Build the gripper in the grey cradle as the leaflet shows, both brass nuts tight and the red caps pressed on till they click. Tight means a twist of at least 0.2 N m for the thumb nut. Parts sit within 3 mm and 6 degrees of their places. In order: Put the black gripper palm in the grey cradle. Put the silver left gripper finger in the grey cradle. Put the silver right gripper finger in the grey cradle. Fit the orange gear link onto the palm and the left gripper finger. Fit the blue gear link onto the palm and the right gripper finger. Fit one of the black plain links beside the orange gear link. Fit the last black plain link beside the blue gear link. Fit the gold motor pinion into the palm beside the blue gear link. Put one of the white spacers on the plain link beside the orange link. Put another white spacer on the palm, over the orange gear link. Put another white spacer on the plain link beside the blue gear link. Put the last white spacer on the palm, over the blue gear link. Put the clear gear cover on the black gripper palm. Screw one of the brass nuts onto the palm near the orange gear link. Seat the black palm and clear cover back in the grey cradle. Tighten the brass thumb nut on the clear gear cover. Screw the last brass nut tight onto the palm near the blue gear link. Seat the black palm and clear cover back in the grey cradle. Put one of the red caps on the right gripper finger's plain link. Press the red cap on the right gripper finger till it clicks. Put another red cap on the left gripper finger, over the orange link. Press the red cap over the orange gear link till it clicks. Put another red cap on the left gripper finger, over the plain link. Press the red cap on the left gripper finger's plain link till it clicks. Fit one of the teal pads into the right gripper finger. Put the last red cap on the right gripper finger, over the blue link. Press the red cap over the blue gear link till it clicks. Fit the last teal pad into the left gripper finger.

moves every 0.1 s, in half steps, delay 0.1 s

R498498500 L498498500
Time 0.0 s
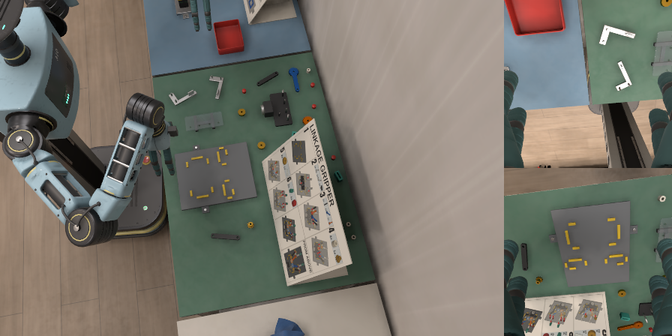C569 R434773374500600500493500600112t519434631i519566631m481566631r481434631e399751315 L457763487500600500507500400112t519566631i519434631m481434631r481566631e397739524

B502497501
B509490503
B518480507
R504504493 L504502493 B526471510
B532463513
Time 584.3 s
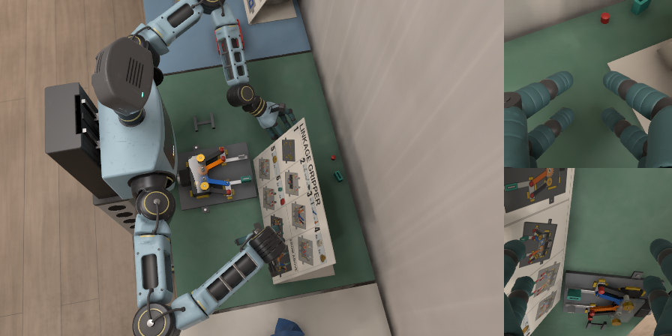C569 R499807317491596525406500466103t519440631i519559631m481560631r481440631e442756259 L528825414572566478471499404024t519520631i519480631m481480631r481520631e463751489

Re500500500 L648498458491526471500e531578466
L640498439489528472500e532592455
L618500426488526474500e533602442
L596498423486524477500e523602443
L566498432487520481500e516586449
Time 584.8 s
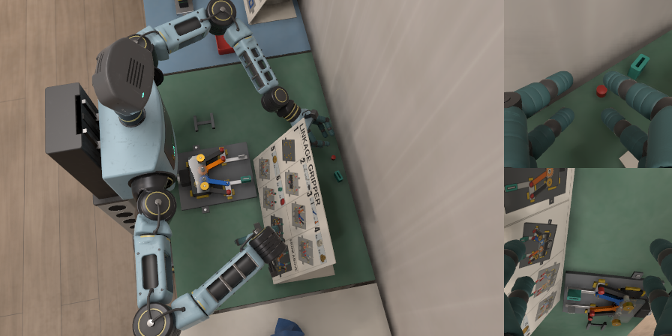C569 R499807317491597525406500466103t519440631i519559631m481560631r481440631e441756259 L556825404577551461454500411024t519520631i519480631m481480631r481520631e469766483

L541498449490514484500e507570461
L521498468e502548475
hold
hold
hold
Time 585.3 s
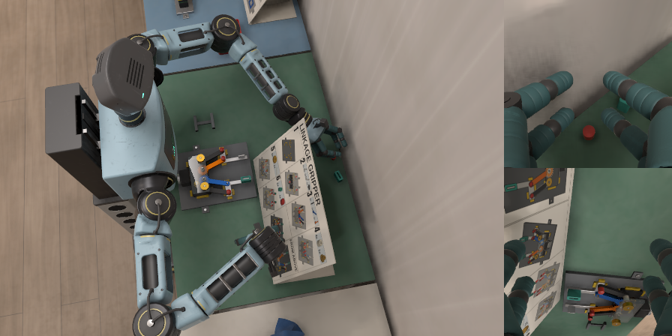C569 R499807317491596525406500466103t519440631i519559631m481560631r481440631e441756259 L564824396577543452447500415024t519520631i519480631m481480631r481520631e471778476

hold
hold
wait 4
L498498499
hold
L498498500
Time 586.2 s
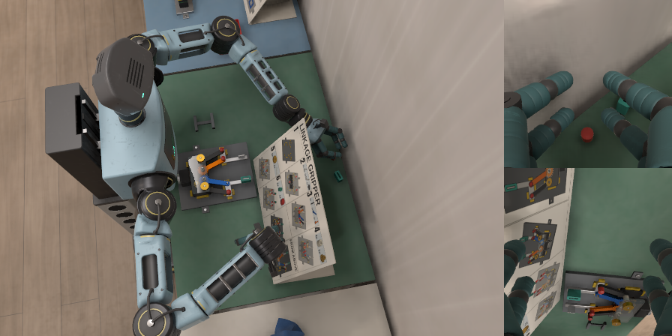C569 R499807317491596525406500466103t519440631i519559631m481560631r481440631e441756259 L564824395577542452447500415024t519520631i519480631m481480631r481520631e471779475

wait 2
L497508503
L497518503e495524495
L497532503e488544493
L497542503e483556490
L499544504e482556486
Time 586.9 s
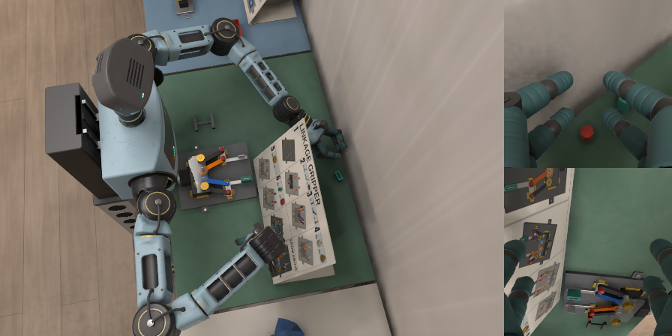C569 R499807317491596525406500466103t519440631i519559631m481560631r481440631e441756259 L564827395577542452447500415024t519520631i519480631m481480631r481520631e470782475

L497540503e483550488
L499532502e486542487
L497526503
L499518502
L496514501
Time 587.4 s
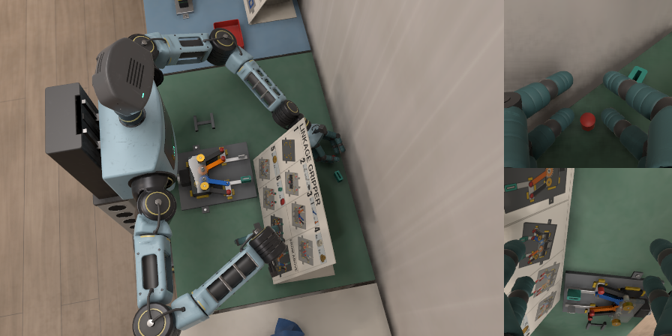C569 R499807317491596525406500466103t519440631i519559631m481560631r481440631e441756259 L564834396577542452447500415024t519520631i519480631m481480631r481520631e467791473

hold
hold
L499500502
hold
hold
hold
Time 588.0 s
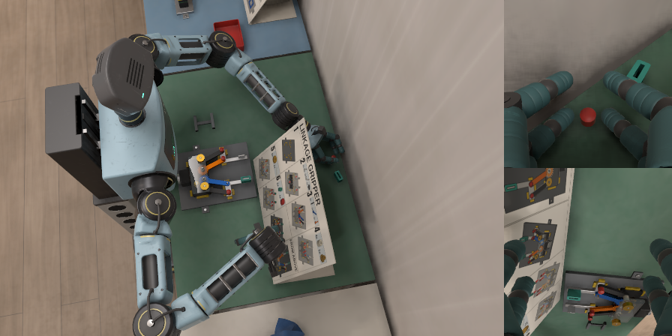C569 R499807317491596525406500466103t519440631i519559631m481560631r481440631e441756259 L564836396577542452447500415024t519520631i519480631m481480631r481520631e467793472

Lt500494500i500505500m500504500r500496500
L498498500e497508495
Lt500494500i500505500m500504500r500496500
Lt500495500i500505500m500504500r500496500
Li500505500m500504500r500496500
Lm500504500r500496500
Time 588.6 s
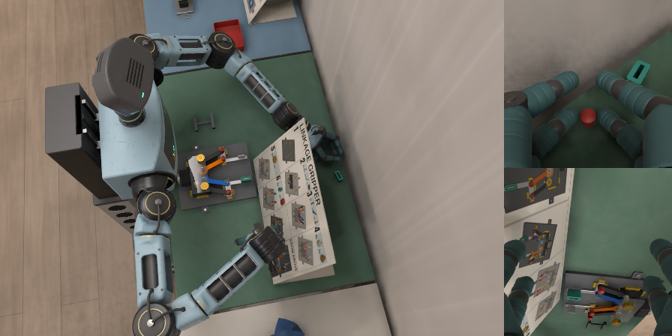C569 R499807317491596525406500466103t519440631i519559631m481560631r481440631e441756259 L564836395577542452447500415012t519513631i519485631m481484631r481516631e466793472

Lt500498499i500501499m500501499r500499499
Li500501499m500501499r500499499
Lt499500500i500501500m500504500r500496500
hold
Lt500501501i500500501m500505501r500495501
Lm500506499
Lm500506499r500494499
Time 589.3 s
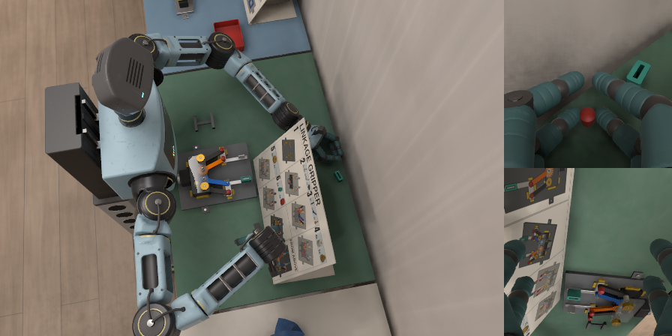C569 R499807317491596525406500466103t519440631i519559631m481560631r481440631e441756259 L564836396577542452447500415006t518511631i519489631m481486632r481514632e466794472

Lm500507498r500494498
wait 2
Lm500508497r500493497
hold
Lr500492497
L498494500m500509496r500492496
L496482501r500491496
L489462505500504500500m500509496e498486519
L476440510500508500500m500509496r500490496
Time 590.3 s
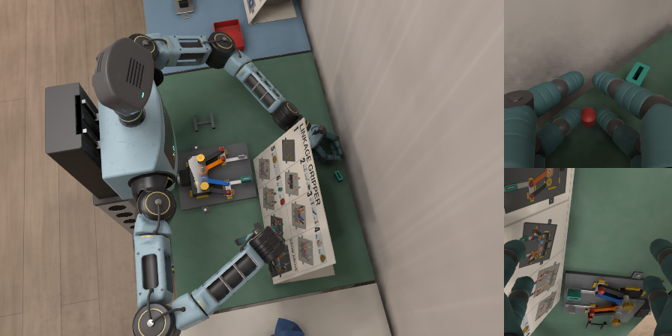C569 R499807317491596525406500466103t519440631i519559631m481560631r481440631e441756259 L564835396577542452447500415006t519511632i519489631m481487632r481514632e466793472

L451432518498518500500m500510496
L423438531498526500500r500489496
L396458540498534500500
L375476545500538500500m500511496r500488495
L363490546500540500500
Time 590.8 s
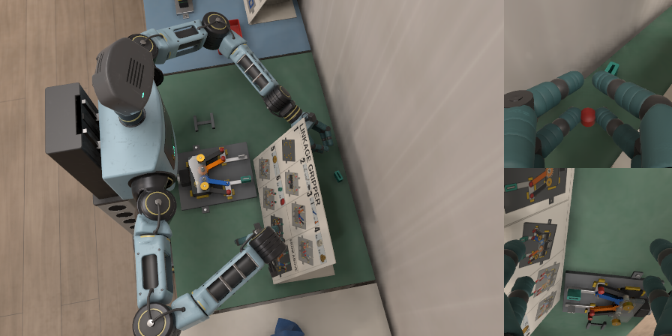C569 R499807317491596525406500466103t519440631i519559631m481560631r481440631e441756259 L551824400570542442436500423006t519511632i519489631m481487632r481513632e462785484

L356496543498540500500
L351498538499540502500m500512495r500487495
L349500529499540502500
L348500517499540502500m500513495
L348500500499542502500r500486495
